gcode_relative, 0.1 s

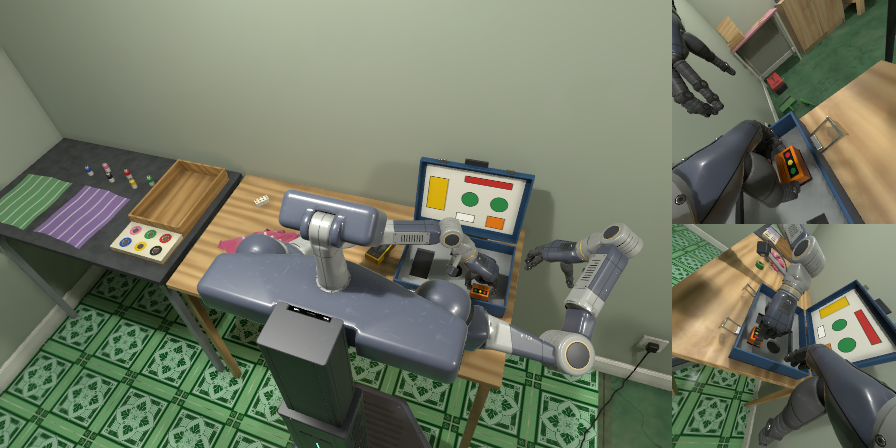R 450 -449 153, 0 0 -100, 28 96 0, 96, tips 15 -12 123, 21 106 124, 4 106 125, -13 107 122, -28 104 102. L 417 -281 52, -1 1 -100, -2 100 1, 30, tips 15 -16 124, 15 -77 125, 6 -45 63, -10 -43 56, -22 -42 51. Base. Camera -428 -274 1250, 59 32 -74, 37 -92 -10

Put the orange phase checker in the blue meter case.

T2 G91 G1 X0.1 Y0.7 Z-1.9 A0.0 B0.0 C0.0 S14.8
